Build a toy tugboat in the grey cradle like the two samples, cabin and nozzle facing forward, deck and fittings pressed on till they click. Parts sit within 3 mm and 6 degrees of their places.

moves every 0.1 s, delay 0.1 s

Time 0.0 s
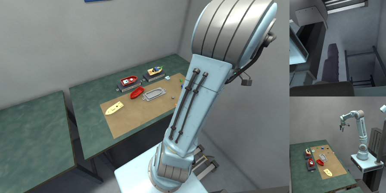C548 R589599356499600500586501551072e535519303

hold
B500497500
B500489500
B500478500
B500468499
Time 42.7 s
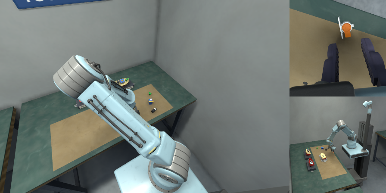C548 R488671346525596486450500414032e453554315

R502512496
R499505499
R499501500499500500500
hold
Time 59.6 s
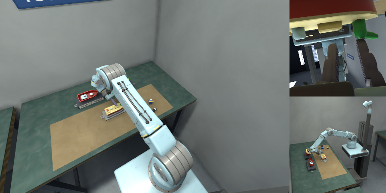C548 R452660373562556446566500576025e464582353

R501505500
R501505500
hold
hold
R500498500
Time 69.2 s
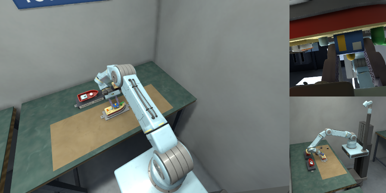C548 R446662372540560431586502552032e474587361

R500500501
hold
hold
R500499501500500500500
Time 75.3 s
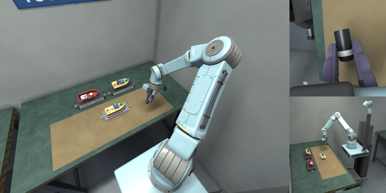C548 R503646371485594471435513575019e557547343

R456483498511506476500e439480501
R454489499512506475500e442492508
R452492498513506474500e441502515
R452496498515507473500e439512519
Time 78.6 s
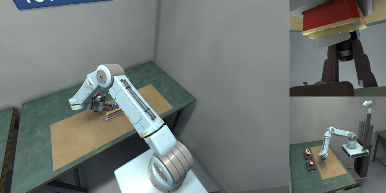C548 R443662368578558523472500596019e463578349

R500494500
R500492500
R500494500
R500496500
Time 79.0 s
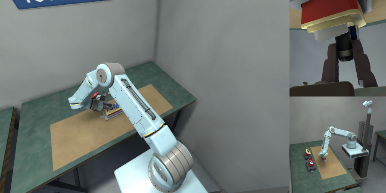C548 R443659368578558522472501596019e464576349

hold
hold
hold
R500503500
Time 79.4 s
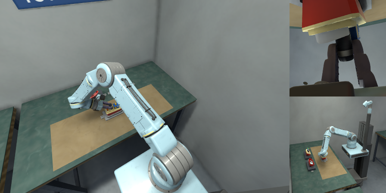C548 R443659368578558522472501596019e464576349

R500506500
R500507500
R500506500
hold
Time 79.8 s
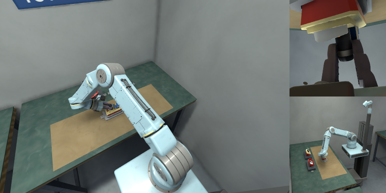C548 R443661368578558522472501596019e463578349

hold
hold
R500500500499500500522
hold
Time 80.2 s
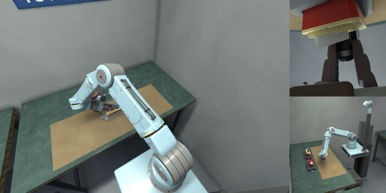C548 R443662368578558522472501596019e463578349

hold
hold
hold
hold
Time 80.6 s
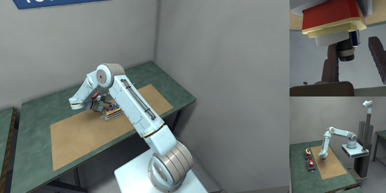C548 R443662368578558522472502596041e463578349

R500500499
R500499498
R498494498
R494486498
R492476499
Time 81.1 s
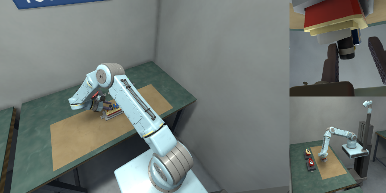C548 R442659367578558522472502596041e463576348

R492465500e503480489
R497459503
R504456508
R508461510
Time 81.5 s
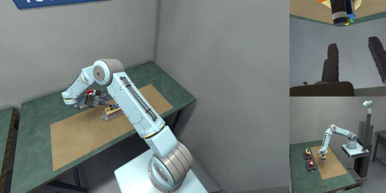C548 R440644368578558522472502596041e465565343

R507470509
R504483505
hold
hold
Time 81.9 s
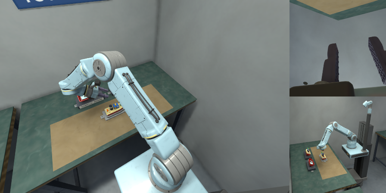C548 R443633371578558522472502596041e468559340

R500500500
hold
hold
hold
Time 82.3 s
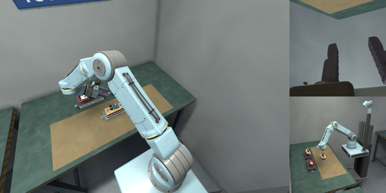C548 R443633371578558522472502596041e468559340

hold
hold
hold
hold
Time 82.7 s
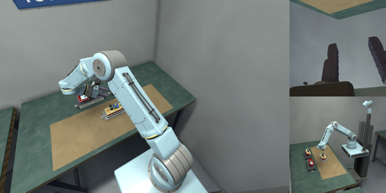C548 R443633371578558522472502596041e468559340

done
